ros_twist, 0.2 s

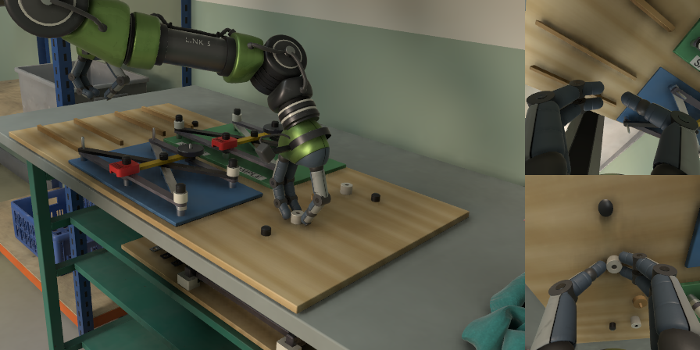R 477 -468 31, 0 0 -100, 7 100 0, 17, tips 0 -17 145, 12 17 147, -12 17 147. L 439 86 107, 0 0 -100, 41 -91 0, 21, tips 0 20 129, 12 -19 131, -12 -19 131. Base. Camera -161 -1029 429, 65 66 -37, 72 -69 4

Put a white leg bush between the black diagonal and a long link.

right_twist: {linear: {x: 0.000, y: 0.000, z: 0.000}, angular: {x: 0.00, y: 0.00, z: 0.00}}
right_gripper: {position: 0.000}
right_thumb: {thumb_x: 0.000, thumb_y: 0.014, thumb_z: 0.000}
right_index: {index_x: 0.000, index_y: -0.009, index_z: -0.001}
right_middle: {middle_x: 0.000, middle_y: -0.009, middle_z: 0.000}
left_twist: {linear: {x: 0.000, y: 0.000, z: 0.000}, angular: {x: 0.00, y: 0.00, z: 0.00}}
left_gripper: {position: 0.021}
left_thumb: {thumb_x: 0.000, thumb_y: 0.000, thumb_z: 0.000}
left_index: {index_x: 0.000, index_y: 0.000, index_z: 0.000}
left_middle: {middle_x: 0.000, middle_y: 0.000, middle_z: 0.000}
cmd_vel: {linear: {x: 0.000, y: 0.000}, angular: {z: 0.00}}
